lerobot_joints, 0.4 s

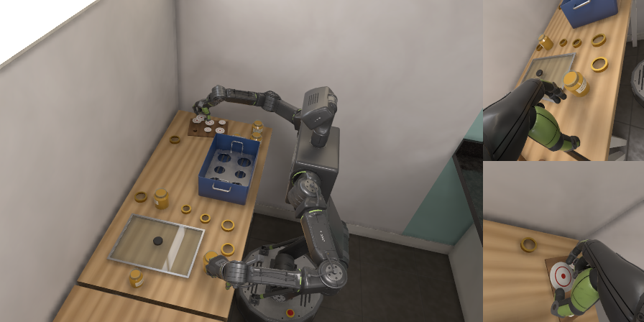R joints 71 47 -58 87 43 -90 60, 602 -338 188, 0 0 -100, 86 -51 0, 30, tips 15 16 108, 16 78 109, 6 44 65, -11 42 57, -22 41 52. L joints 108 116 -105 106 114 -72 -59, 274 493 139, -1 0 -100, -70 71 1, 71, tips 15 -4 125, 23 -89 126, 6 -90 126, -10 -40 66, -21 -39 60. Torso joints 467. Base. Camera 161 1174 1348, 10 -73 -68, -97 -21 9
{"right_j1.pos": 71.3, "right_j2.pos": 47.0, "right_j3.pos": -57.8, "right_j4.pos": 87.2, "right_j5.pos": 42.6, "right_j6.pos": -89.8, "right_j7.pos": 59.9, "right_grip.pos": 31, "right_thumb_x.pos": 15.1, "right_thumb_y.pos": 16.3, "right_thumb_z.pos": 107.7, "right_index_x.pos": 15.8, "right_index_y.pos": 77.7, "right_index_z.pos": 108.6, "right_middle_x.pos": 6.0, "right_middle_y.pos": 44.0, "right_middle_z.pos": 64.8, "right_ring_x.pos": -10.5, "right_ring_y.pos": 42.2, "right_ring_z.pos": 57.1, "right_little_x.pos": -21.7, "right_little_y.pos": 40.9, "right_little_z.pos": 52.4, "left_j1.pos": 107.7, "left_j2.pos": 116.0, "left_j3.pos": -105.2, "left_j4.pos": 106.1, "left_j5.pos": 113.7, "left_j6.pos": -72.4, "left_j7.pos": -58.6, "left_grip.pos": 74, "left_thumb_x.pos": 14.6, "left_thumb_y.pos": -3.8, "left_thumb_z.pos": 124.6, "left_index_x.pos": 23.4, "left_index_y.pos": -89.3, "left_index_z.pos": 125.6, "left_middle_x.pos": 6.1, "left_middle_y.pos": -89.9, "left_middle_z.pos": 125.7, "left_ring_x.pos": -10.1, "left_ring_y.pos": -39.9, "left_ring_z.pos": 66.1, "left_little_x.pos": -21.3, "left_little_y.pos": -38.9, "left_little_z.pos": 59.6, "t1.pos": 467.5, "forward.pos": 0.0, "left.pos": 0.0, "turn_left.pos": 0.0}

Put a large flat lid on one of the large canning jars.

{"right_j1.pos": 71.3, "right_j2.pos": 46.8, "right_j3.pos": -57.8, "right_j4.pos": 86.8, "right_j5.pos": 42.6, "right_j6.pos": -89.7, "right_j7.pos": 59.7, "right_grip.pos": 15, "right_thumb_x.pos": 14.9, "right_thumb_y.pos": 19.3, "right_thumb_z.pos": 107.0, "right_index_x.pos": 16.2, "right_index_y.pos": 74.7, "right_index_z.pos": 107.9, "right_middle_x.pos": 6.0, "right_middle_y.pos": 44.0, "right_middle_z.pos": 64.7, "right_ring_x.pos": -10.7, "right_ring_y.pos": 42.4, "right_ring_z.pos": 56.7, "right_little_x.pos": -21.3, "right_little_y.pos": 40.9, "right_little_z.pos": 52.4, "left_j1.pos": 107.7, "left_j2.pos": 115.7, "left_j3.pos": -105.4, "left_j4.pos": 106.0, "left_j5.pos": 113.8, "left_j6.pos": -72.3, "left_j7.pos": -58.5, "left_grip.pos": 74, "left_thumb_x.pos": 14.6, "left_thumb_y.pos": -3.9, "left_thumb_z.pos": 124.7, "left_index_x.pos": 23.3, "left_index_y.pos": -89.1, "left_index_z.pos": 125.7, "left_middle_x.pos": 6.1, "left_middle_y.pos": -90.1, "left_middle_z.pos": 125.7, "left_ring_x.pos": -10.2, "left_ring_y.pos": -39.9, "left_ring_z.pos": 66.0, "left_little_x.pos": -21.0, "left_little_y.pos": -38.8, "left_little_z.pos": 59.6, "t1.pos": 467.5, "forward.pos": -59.4, "left.pos": 99.8, "turn_left.pos": -0.1}
